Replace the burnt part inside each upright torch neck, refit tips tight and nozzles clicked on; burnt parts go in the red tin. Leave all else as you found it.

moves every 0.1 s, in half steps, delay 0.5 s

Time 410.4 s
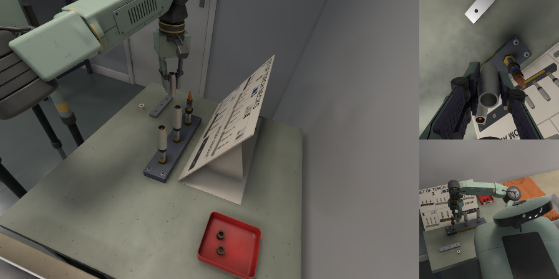C545 R475589390501600500590500543024e431545315

R489566501502500501500e505536489
R496554499
R500540500
R500526500
R500512500
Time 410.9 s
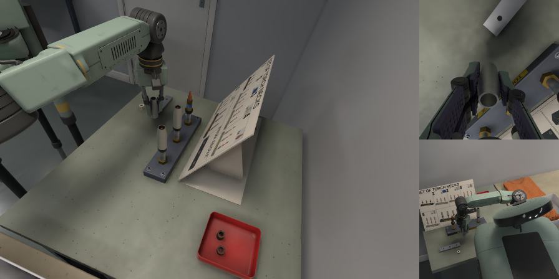C545 R465610389500600499593501537024e427552308

hold
hold
hold
R500500500500500500514
hold
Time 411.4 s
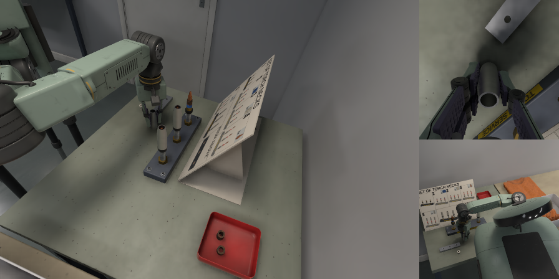C545 R465619389500600500593500537024e428557306

hold
hold
hold
hold
hold
hold
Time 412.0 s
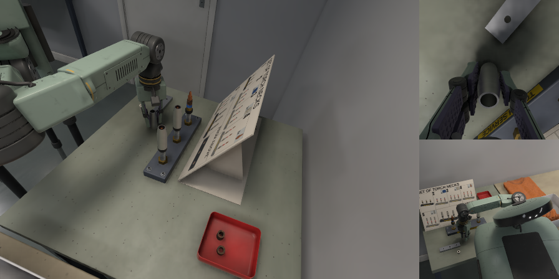C545 R465619389500600500593500537035e428557306

R500482500
R501460498
R502434499
R504416501500500500490
R518404503500502500500
R534406504500506500500e509464526
R553410505500508500500e519466535
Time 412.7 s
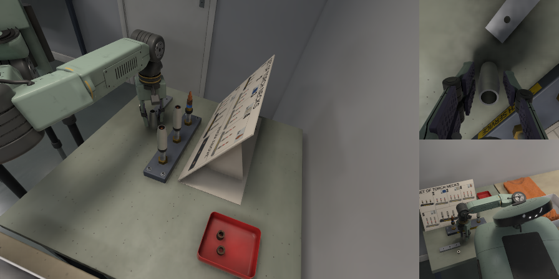C545 R465615389500600500593500537038e427556307

R562418508499508502500e526466541
R572426509500506500500e530468546
R576436510498504499500e533474549
R574454509498506499500
R571470508500510500500
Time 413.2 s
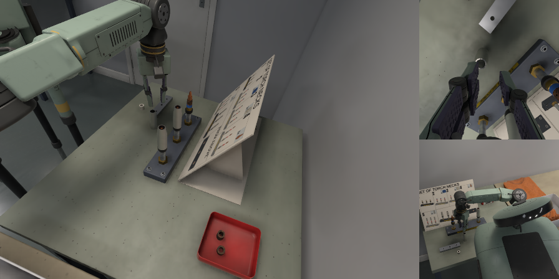C545 R471592389500600500594500534028e428546311

R557496506501512498500
R539516503499510498500
R520526502499508498500
R508522500501508498500
R502514501
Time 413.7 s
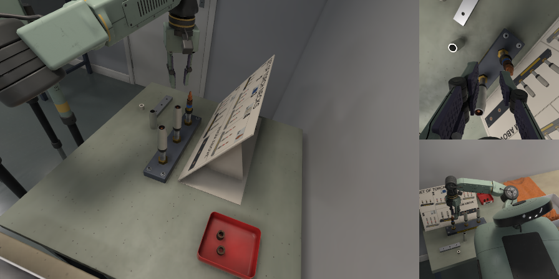C545 R489577392499600500596501528028e436540323

hold
hold
hold
R500518500
R500538500
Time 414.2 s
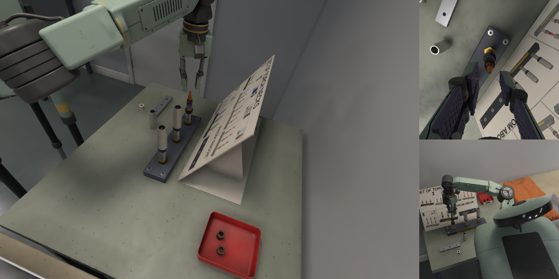C545 R495581392500600500598500521028e438541325

R501544498
R500536500
R500526500
R500518500
hold
hold
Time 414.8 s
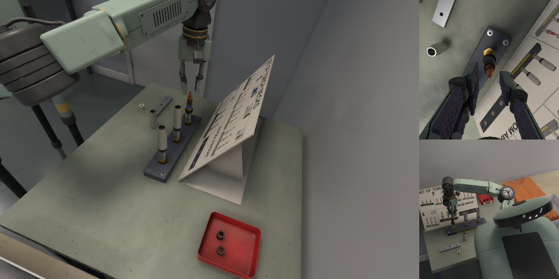C545 R495587392500600500598500521028e438544324

hold
R500500500500500500472
hold
hold
hold
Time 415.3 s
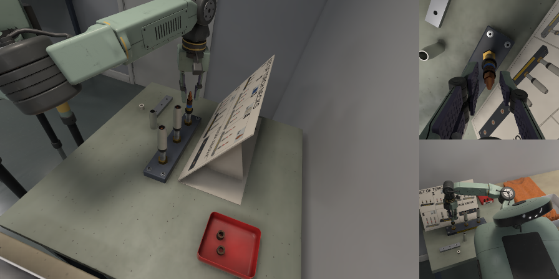C545 R495592392500600500598500521028e439545323

hold
hold
hold
hold
hold
hold
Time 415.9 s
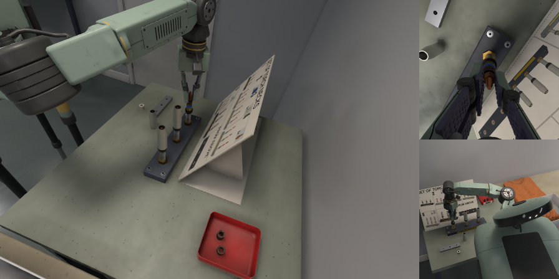C545 R495592392500600500598500521012e439545323

hold
hold
R498500499499458502500
R498500499499414502500e517532499
R498500499500392500500
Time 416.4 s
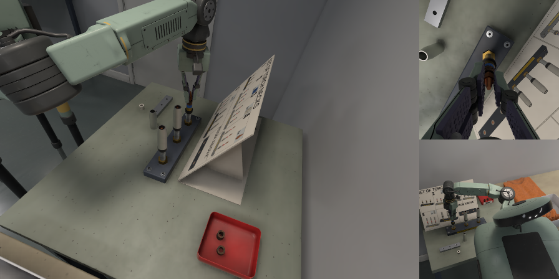C545 R495592392500600500598500521011e439545323

R498500499500388500500
R498500499498390499500
R498500499498388499500
R498500499500390500500e502504501
R498500499500390500500
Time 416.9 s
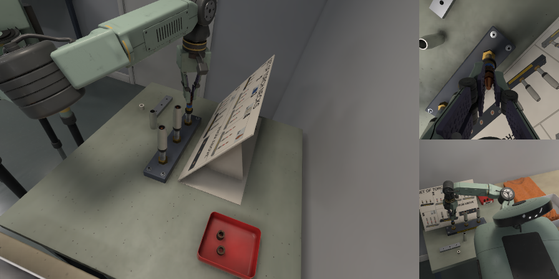C545 R495592392500600500583500555010e441550322

R500500500500390500500e500500500
R501500498500388500500e500498500
R501500498500390500500
R501500498500392500500e498496499
R500500500500390500500
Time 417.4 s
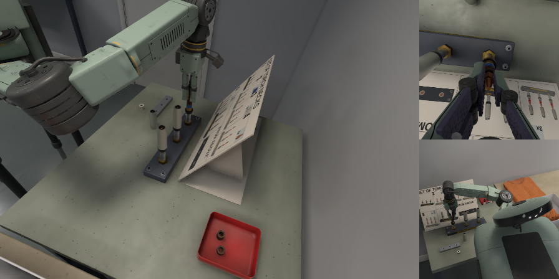C545 R495592392500600500501500600010e443554322

R500500500501390498500e500502500
R500500500501390498500e496494499
R500500500500392500500
R500500500500392500500e498498499
R500500500501392498500e498496499
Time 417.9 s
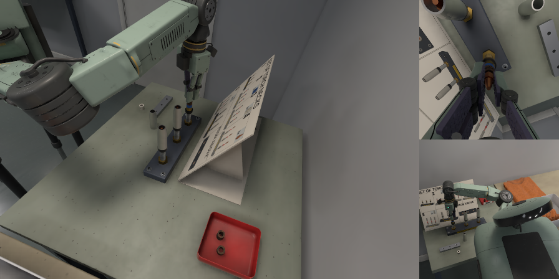C545 R495592392500600500418500557010e443554322

R500500500501392498500
R500500500500390500500e498496499
R500500500500390500500
R500500500500392500500e502504501
R500500500500392500500e498496499
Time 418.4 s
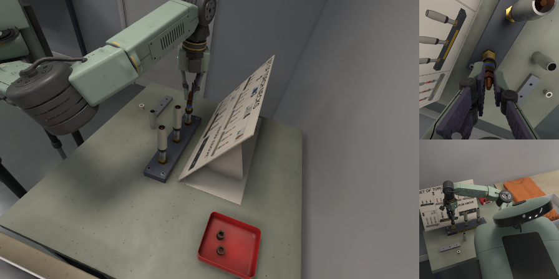C545 R495592392500600500407500464010e443554322

R499500502500392500500
R499500502500390500500
R499500502502396501500e498498499
R499500502502432501500
R499500502500474500500
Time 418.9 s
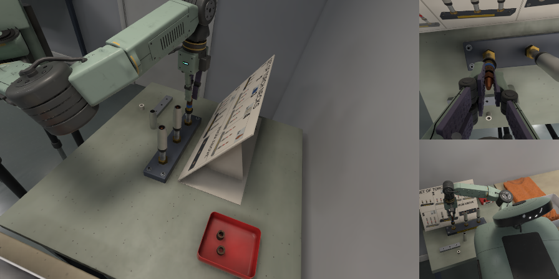C545 R495591392500600500477500403010e443554322

hold
hold
R499500502500500500510
hold
hold
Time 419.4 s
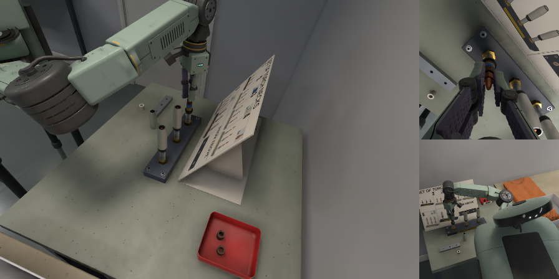C545 R495591392500600500552500415010e443554323

hold
hold
hold
R501500498500524500500
R501500498500568500500e488476499
